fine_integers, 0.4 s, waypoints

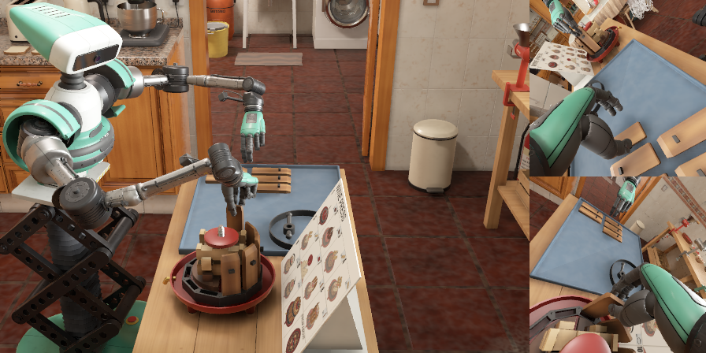R 569 -228 197, 0 4 -100, 16 99 4, 7, tips 15 34 124, 23 56 125, 6 56 126, -10 43 56, -22 42 51. L 510 233 128, 5 -3 -100, -9 100 -4, 50, tips 15 -14 124, 24 -80 126, 6 -79 125, -10 -40 66, -21 -39 60. Base. Camera 900 -1619 1030, -16 87 -46, 98 18 0
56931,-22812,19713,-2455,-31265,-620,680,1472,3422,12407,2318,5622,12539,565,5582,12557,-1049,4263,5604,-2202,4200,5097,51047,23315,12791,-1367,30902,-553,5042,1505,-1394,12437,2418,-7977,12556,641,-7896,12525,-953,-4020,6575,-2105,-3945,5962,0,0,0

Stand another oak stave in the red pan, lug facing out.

56915,-22805,19667,-2405,-31244,-672,0,1572,5071,11858,2210,4765,12235,520,4630,12085,-1072,4293,5598,-2122,4097,5200,46803,27121,6291,-1571,31022,-385,5177,1518,-1374,12439,2413,-7955,12560,638,-7911,12529,-955,-4027,6588,-2082,-3945,5964,-9,21,12
